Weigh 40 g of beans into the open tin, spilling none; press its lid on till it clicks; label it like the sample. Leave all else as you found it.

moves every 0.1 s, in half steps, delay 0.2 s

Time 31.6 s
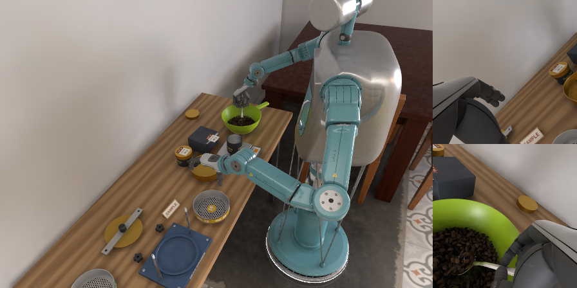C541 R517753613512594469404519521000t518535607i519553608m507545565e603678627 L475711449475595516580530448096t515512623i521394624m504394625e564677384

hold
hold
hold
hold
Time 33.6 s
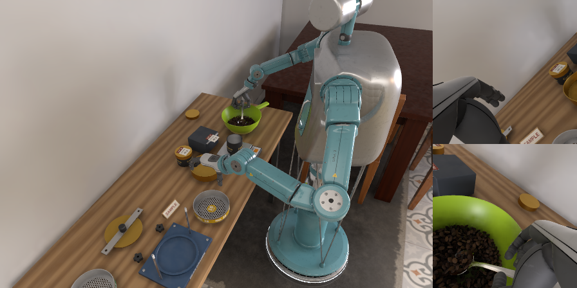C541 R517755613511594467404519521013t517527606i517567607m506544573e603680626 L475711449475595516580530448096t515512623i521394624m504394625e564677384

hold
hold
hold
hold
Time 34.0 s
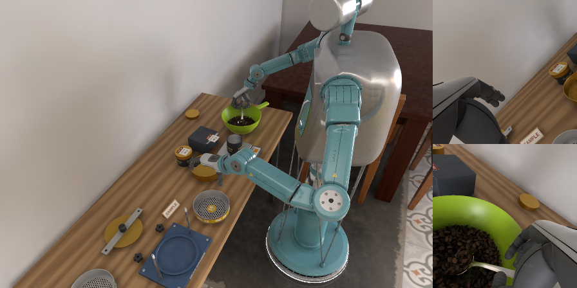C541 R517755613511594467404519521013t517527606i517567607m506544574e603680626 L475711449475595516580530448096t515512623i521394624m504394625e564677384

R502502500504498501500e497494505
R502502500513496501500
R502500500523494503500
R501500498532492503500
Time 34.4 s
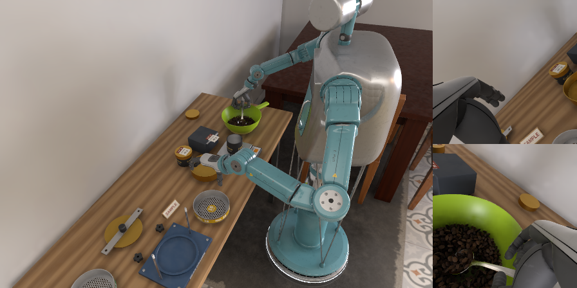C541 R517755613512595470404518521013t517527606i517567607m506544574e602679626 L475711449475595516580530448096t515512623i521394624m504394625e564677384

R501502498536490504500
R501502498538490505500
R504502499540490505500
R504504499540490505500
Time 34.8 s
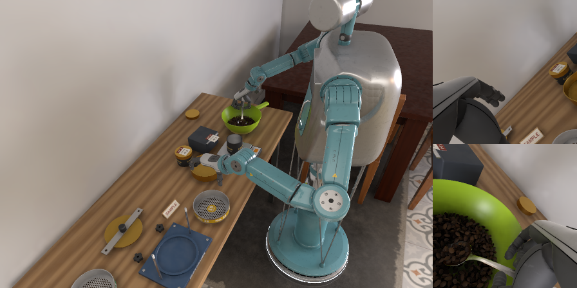C541 R518756614510599497402511518013t517527606i517567607m506544574e603680625 L475711449475595516580530448096t515512623i521394624m504394625e564677384

R502504500538490503500
R502504500536492504500
R502502500528494504500
R502502500517496502500
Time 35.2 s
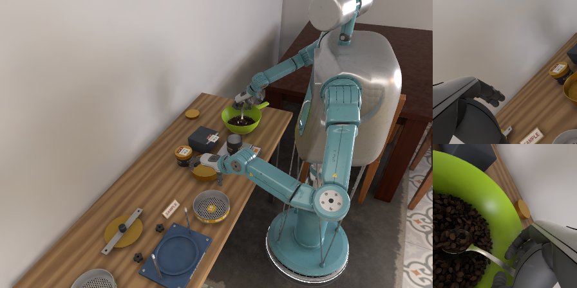C541 R518756615507596526401504513013t517527606i517567607m506544574e604684622 L475711448475595516580530448096t515512623i521394624m504394625e564677384

R500500500509498502500
R500500500
hold
hold
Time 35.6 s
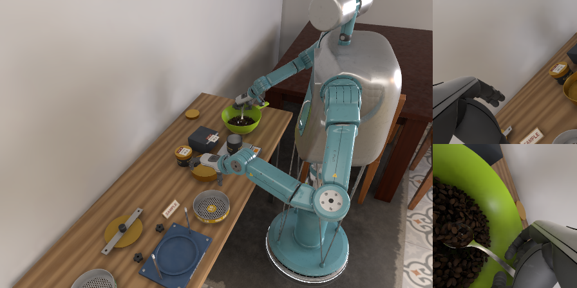C541 R518756615505594534401501512013t517527606i517567607m506544574e604686621 L475711449475595516580530448096t515512623i521394624m504394625e564677384

hold
hold
hold
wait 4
R498500500t500503500i500497500
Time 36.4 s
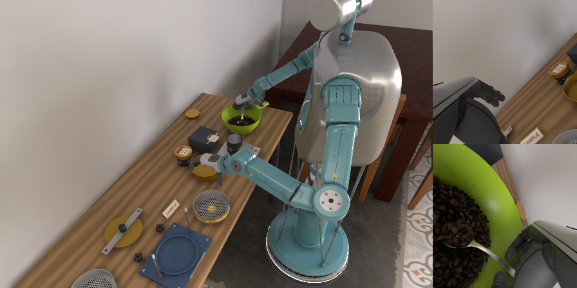C541 R518756615505594534401501512013t517527606i517567607m506544574e604686621 L475711449475595516580530448096t515512623i521394624m504394625e564677384

R496500501t500505500i500495500
hold
Ri500495500
Ri500495500
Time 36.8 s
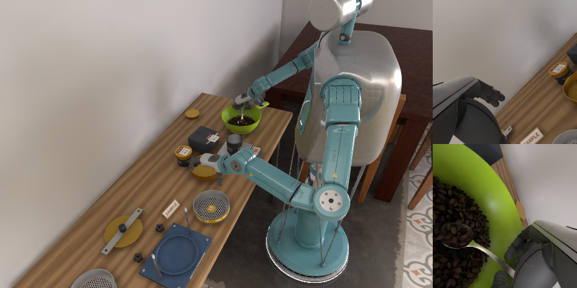C541 R518756615505594534401501512009t517530606i518564608m506544574e604686621 L475711449475595516580530448096t515512623i521394624m504394625e564677384

Rt500501500i501495500
Rt500502500i501495500
Rt500503500i501495500
Rt500503500i500495500
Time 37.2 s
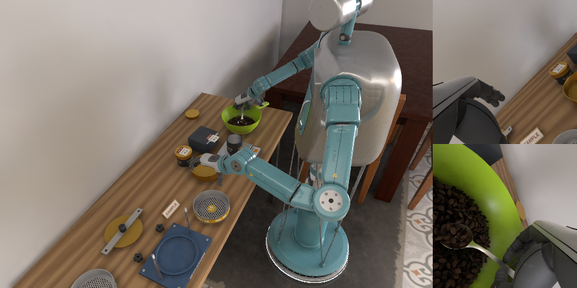C541 R518756615505594534401501512004t517532606i518559608m506544574e604686621 L475711449475595516580530448096t515512623i521394624m504394625e564677384

Rt500503500i500495500
Rt500500499i500499499
R500500500t501502498i501497497m500500498
Rm500500497
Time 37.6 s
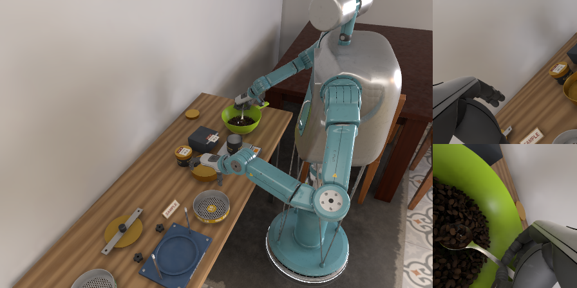C541 R518756615505594534401501512000t517535607i519555609m506544574e604686621 L475711448475595516580530448096t515512623i521394624m504394625e564677384

Rt501504498i501496498
Rt500503499m500500497
Rm500500497
Ri500498500m500500497
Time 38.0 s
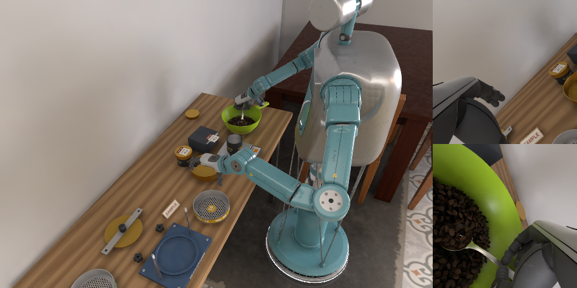C541 R518756615505594534401501512000t518536605i519553607m506544571e604686621 L475711448475595516580530448096t515512623i521394624m504394625e564677384

Rt500503499m500500497
hold
Rm500500497
hold
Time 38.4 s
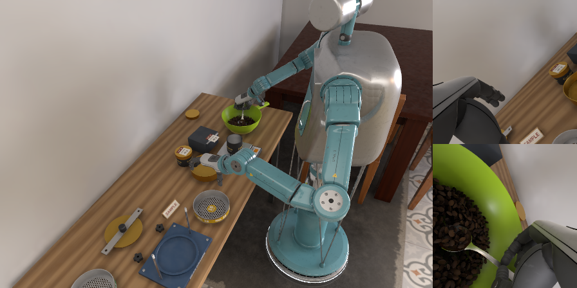C541 R518756615505594534401501512000t518536606i519553607m506544567e604686621 L475711448475595516580530448096t515512623i521394624m504394625e564677384

hold
hold
hold
hold
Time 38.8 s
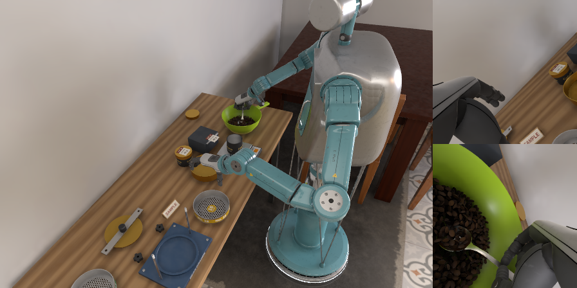C541 R518756615505594534401501512000t518536606i519553607m506544565e604686621 L475711448475595516580530448096t515512623i521394624m504394625e564677384

hold
hold
R500498502498500500500
R499496502494500501500
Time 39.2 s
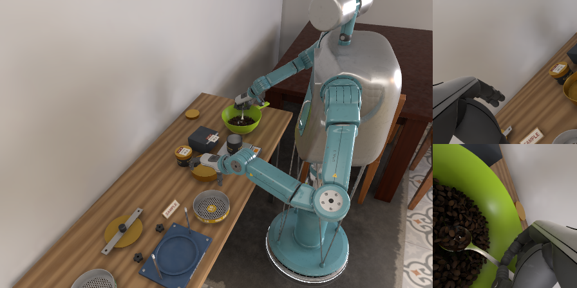C541 R518756615505594534401501512000t518536606i519553607m506544565e604686621 L475711448475595516580530448096t515512623i521394624m504394625e564677384

R499490504488500503500
R498484507484500504500t500503499i500497498m500501500
R498480507480498503500
R498480507480498503500
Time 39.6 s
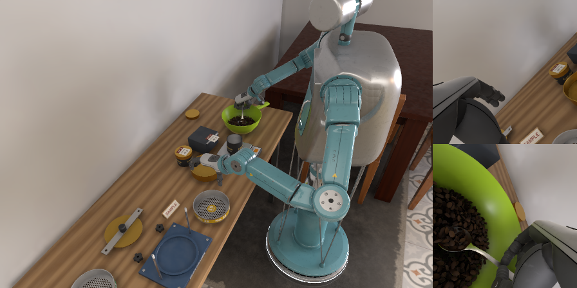C541 R518755615504595530401501512000t518536606i519553608m506544565e605685622 L475711449475595516580530448096t515512623i521394624m504394625e564677384

R499482504478500503500
R501482504474500504500
R501478504470500503500
R500476502467500502500
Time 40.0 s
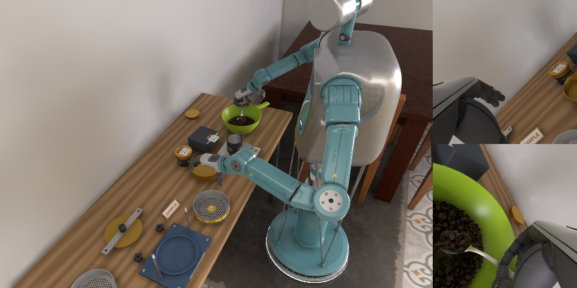C541 R517751616501599513401500511000t518536606i519553608m506545565e607678627 L475711449475595516580530448096t515512623i521394624m504394625e564677384

R500476498466500502500
R499476496466500504500
R499478494466500504500
R501480494470500503500
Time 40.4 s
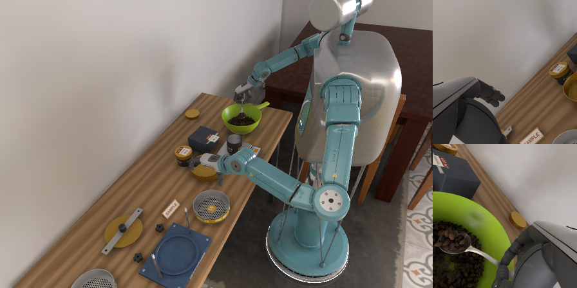C541 R517746615499599489401500511000t518536606i519553608m506545565e608671631 L475711449475595516580530448096t515512623i521394624m504394625e564677384

R499486496478502501500
R499492496486502501500
R501496496492500500500
hold
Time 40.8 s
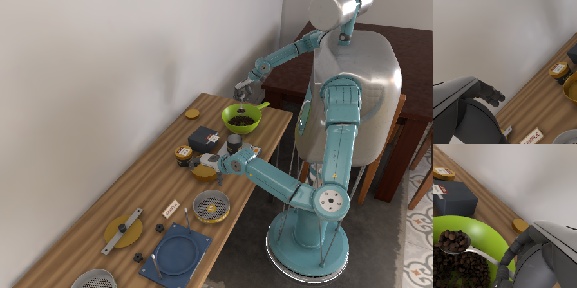C541 R517742614496595470401499511000t518536606i519553608m506545565e609668632 L475711449475595516580530448096t515512623i521394624m504394625e564677384

R500500500
hold
hold
hold
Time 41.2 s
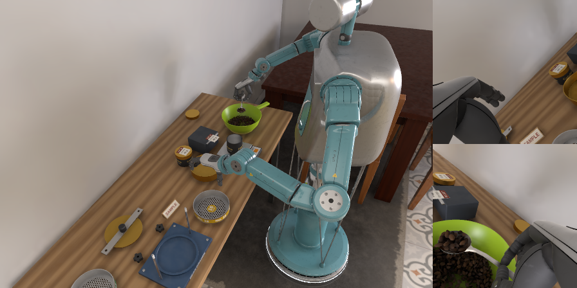C541 R517742613496595468401500511000t518536606i519553608m506545565e609668632 L475711449475595516580530448096t515512623i521394624m504394625e564677384

hold
hold
Re505510495
Re511526487
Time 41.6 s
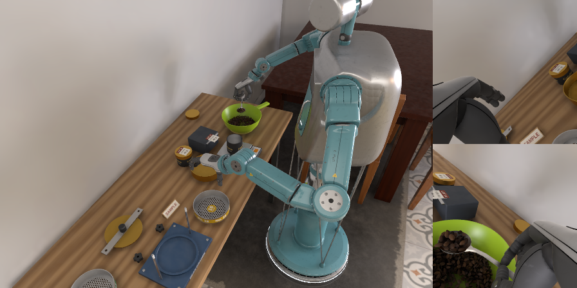C541 R517742613496595468401500511000t518536606i519553608m506545565e609668632 L475711449475595516580530448096t515512623i521394624m504394625e564677384

Re516536482
R500500500e515540478
Re514544474
Re513548470
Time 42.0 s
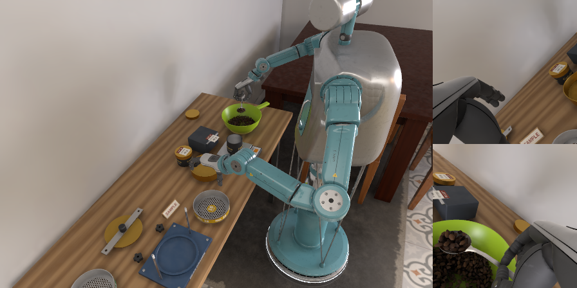C541 R517742613496595468401500511000t518536606i519553608m506545565e611675629 L475711449475595516580530448096t515512623i521394624m504394625e564676384

Re512550466
Re509550461
Re504550456
Re501550452
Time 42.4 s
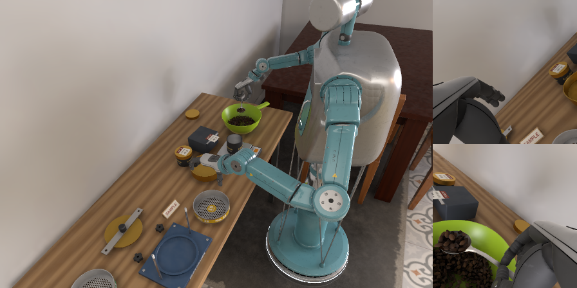C541 R517742613496595468401500511000t518536606i519553608m506545565e614686622 L475711449475595516580530448096t515512623i521394624m504394625e564676384

Re496550450
Re491548447
Re486546444
Re480542441
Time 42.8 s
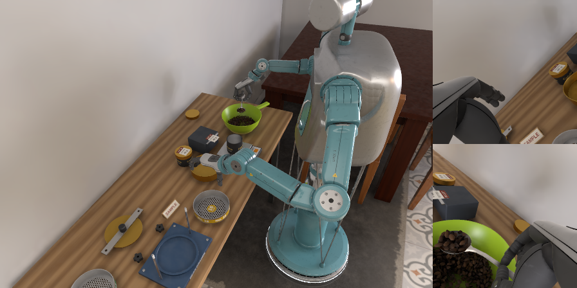C541 R517742613496595468401500511000t518536606i519553608m506545565e613696611 L475711449475595516580530448096t515512623i521394624m504394625e564676384

R499482496514500509500e500534449
R502454491539498524500e536522460
R508448490545498541500e567514463
R512466489532496556500
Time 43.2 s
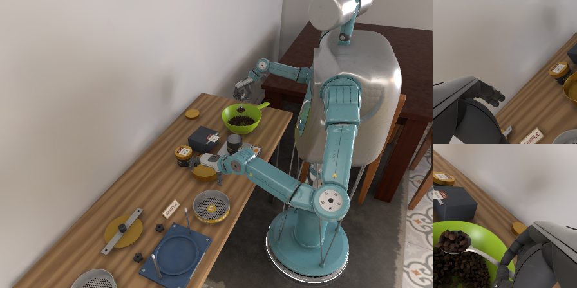C541 R517737613489597480401491510000t518536606i519553608m506545565e614703600 L475711449475595516580530448096t515512623i521394624m504394625e564677384

R510496498503494555500
R502522510468492537500e519502487
R496534515446492513500e471506501
R487530507439492478500
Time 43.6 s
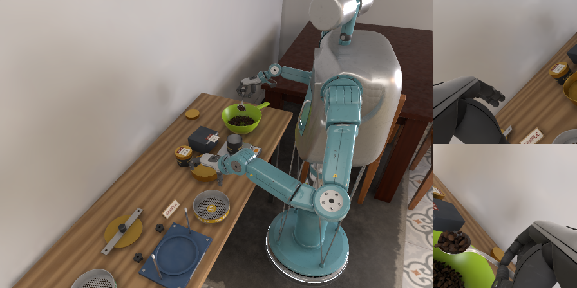C541 R517734612459590488409459505000t518536606i519553608m506545565e626704595 L476711448475595516580530448096t515512623i521394624m504394625e564676384

R488520501449490442500
R492504500474492418500
R496490501505494410500
R494472501539494425500
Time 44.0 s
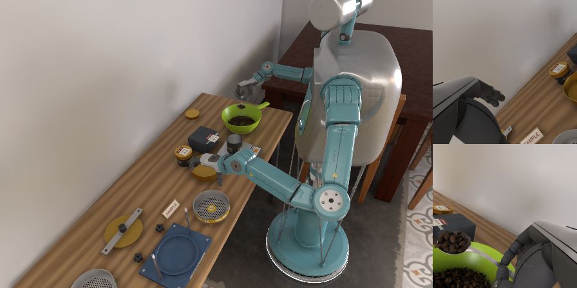C541 R516739612489586450401494511000t518536606i519553608m506545565e611699607 L475711449475595516580530448096t515512623i521394624m504394625e564676384

R492462500559494455500
R497464495559494504500
R506482490539492540500
R511512495496494552500
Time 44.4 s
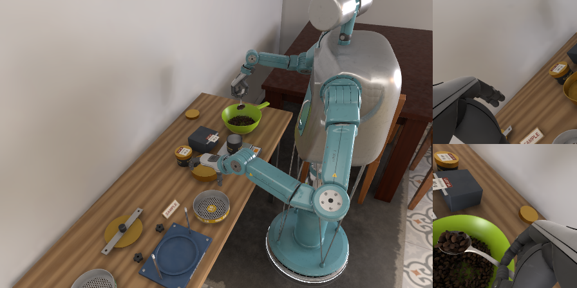C541 R516734613522595478404525512000t518536606i519553608m506545565e600691616 L475711448475595516580530448096t515512623i521394624m504394625e564676384

R510536506462498546500
R505538513457502527500
R500526510468502512500
R499512502483500504500
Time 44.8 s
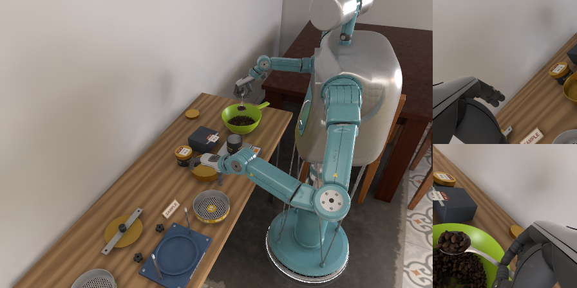C541 R517737613491596473401494510000t518536606i519553608m506545565e615693614 L476711449475595516580530448096t515512623i521394624m504394625e564676384

R500504500
hold
hold
hold
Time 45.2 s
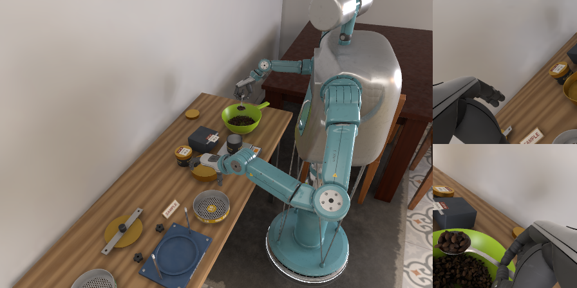C541 R517740613488592463401491511000t518536606i519553608m506545565e616694613 L475711448475595516580530448096t515512623i521394624m504394625e564676384

hold
hold
R498496490
R495492479
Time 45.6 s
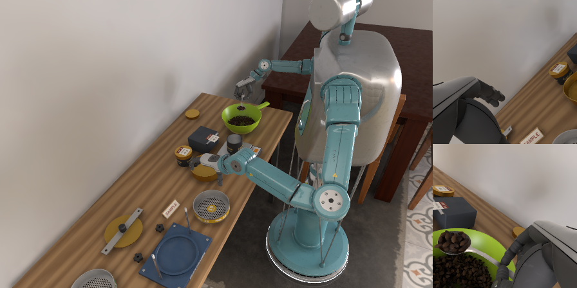C541 R517740613488592463401492511000t518536606i519553608m506545565e616694613 L475711449475595516580530448096t515512623i521394624m504394625e564676384

R489490464500498498500
R485490448498496499500
R478490427498496499500
R474492412498496499500
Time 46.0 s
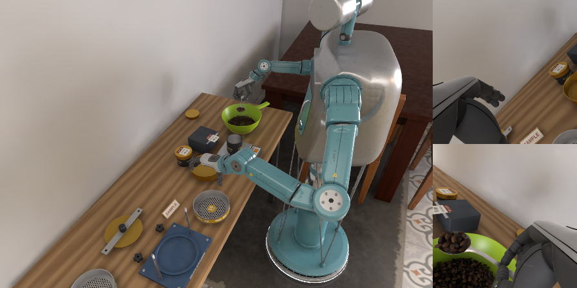C541 R515738606489592462401493510000t518536606i519553608m506545565e615695612 L475711449475595516580530448096t515512623i521394624m504394625e564676384

R472498402499496496500
R471504396499494496500e462532454
R469510398498494499500
R473516406498496499500
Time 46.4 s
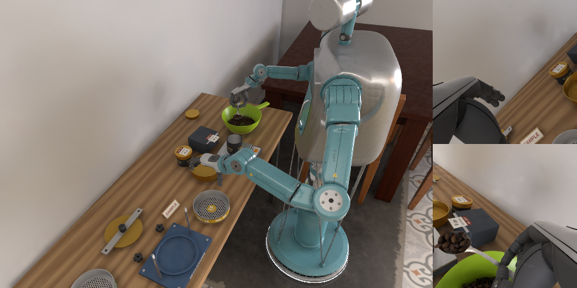C541 R509738585493592461400495507000t518536606i519553608m506545565e608701604 L475711449475595516580530448096t515512623i521394624m504394625e564676384

R479518423498496499500
R483518440498496499500
R488514460
R491512473
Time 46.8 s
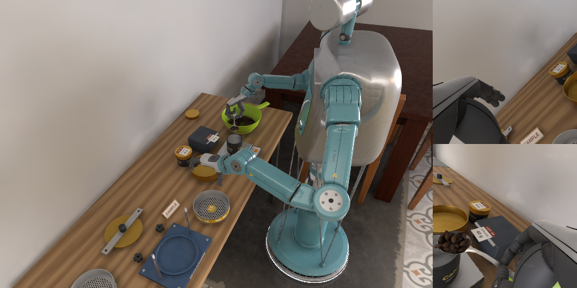C541 R503741568495591459400496504000t518536606i519553608m506545565e601705596 L475711448475595516580530448096t515512623i521394624m504394625e564676384

R497506486
hold
hold
hold
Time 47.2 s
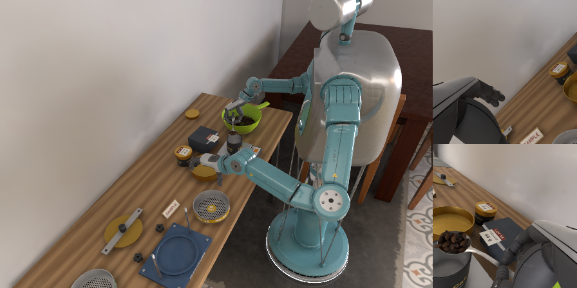C541 R502743564495591459400496504000t518536606i519553608m506545565e600706593 L475711448475595516580530448096t515512623i521394624m504394625e564676384

hold
hold
R500500502
hold
R500500502
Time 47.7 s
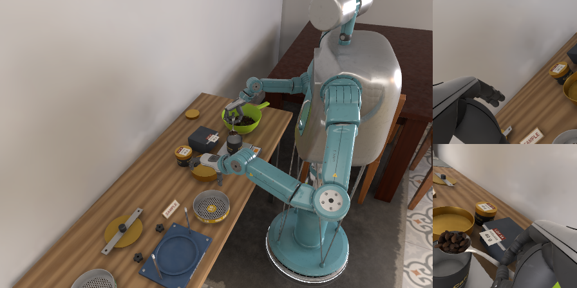C541 R502743564495591459400496504000t518536606i519553608m506545565e600706593 L475711448475595516580530448096t515512623i521394624m504394625e564676384

hold
hold
R498492500515496504500
R498484499535492508500
R498474492555490515500
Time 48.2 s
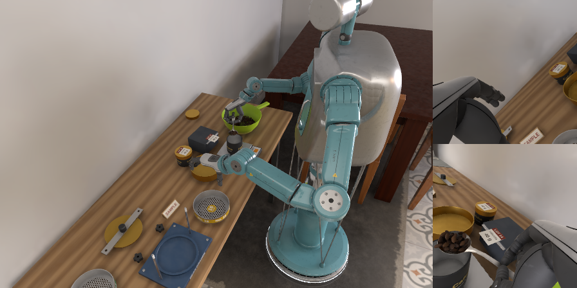C541 R502743565495592460400496503000t518536606i519553608m506545565e600706593 L475711449475595516580530448096t515512623i521394624m504394625e564676384

R499468486569488522500
R501466479575486527500
R504468472575488527500t500502499i501496497
R506472466570490526500
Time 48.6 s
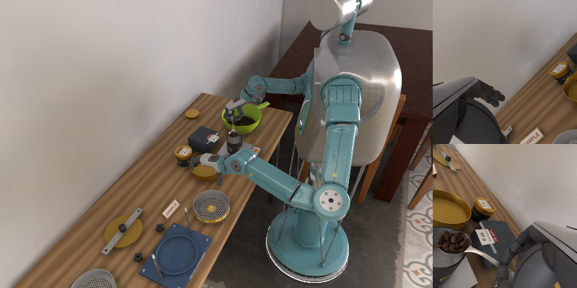C541 R502737565485599501402485491000t518536606i519553608m506545565e600707590 L475711448475595516580530448096t515512623i521394624m504394625e564676384

R509476461568490527500
R512480458566490527500
R516484455564490528500
R519488452564490528500
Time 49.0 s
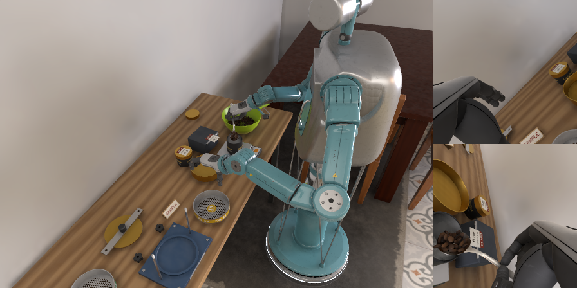C541 R502731558465581547407476472000t518536606i519553608m506545565e602710581 L475711448475595516580530448096t515512623i521394624m504394625e564676384

R521492450565492530500
R524500447568490535500e501504477
R528508446571488536500e492502483
R529514450567490537500
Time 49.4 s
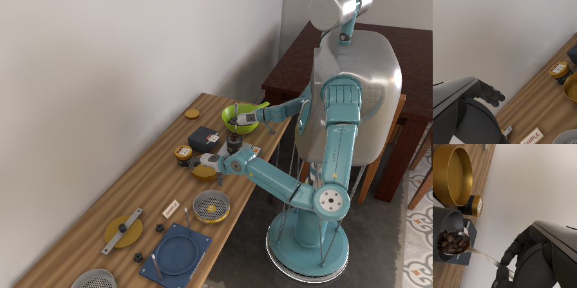C541 R506728549448542575414476454000t518536606i519553608m506545565e604712574 L475711449475595516580530448096t515512623i521394624m504394625e564676384

R528516456560490535500
R523516466550492529500
R517516475538494522500
R507510486520496514500
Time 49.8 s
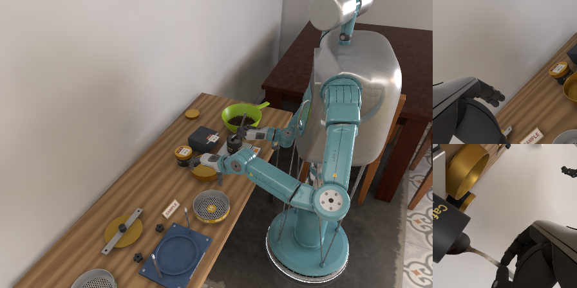C541 R512729538438489578424481437000t518536606i519553608m506545565e601712570 L475711448475595516580530448096t515512623i521394624m504394625e564676384

R503504497507498504500
hold
hold
hold
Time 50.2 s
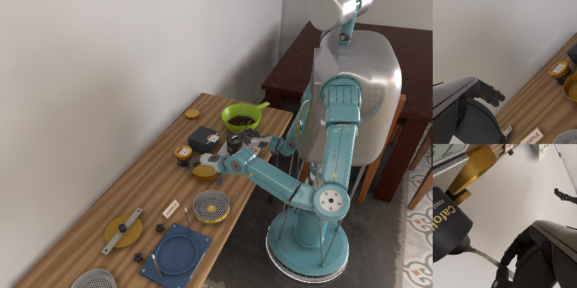C541 R513730536438474574427484433000t518536606i519553608m506545565e599712569 L475711448475595516580530448096t515512623i521394624m504394625e564676384

hold
hold
R497496503495502497500
R485478522469506481500
